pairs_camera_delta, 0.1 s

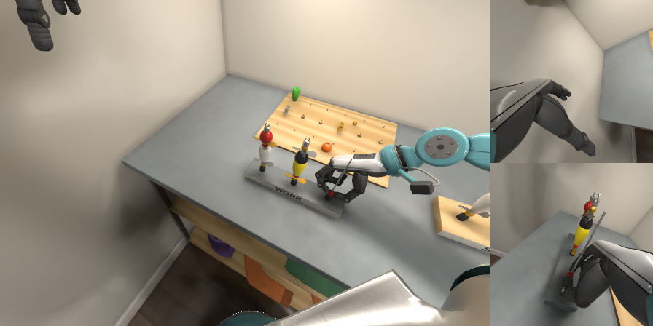R 202 75 502, -28 79 55, -76 -53 37, 5, tips 18 32 106, 18 58 108, 7 45 63. L -224 -172 248, -14 64 75, 27 76 -59, 96, tips 15 12 123, 21 -106 124, 4 -106 125. Base. Head -19 50. Camera 1326, 0 -64 -77

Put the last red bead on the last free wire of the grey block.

R: position x=+0 y=-2 z=-3 grip=+5 thumb thumb_x=+0 thumb_y=-4 thumb_z=+1 index index_x=-1 index_y=+5 index_z=+0 middle middle_x=+0 middle_y=+0 middle_z=+1 | base forward=+0 left=+0 turn_left=+0.0 | head pan=+0.2 tilt=+0.0
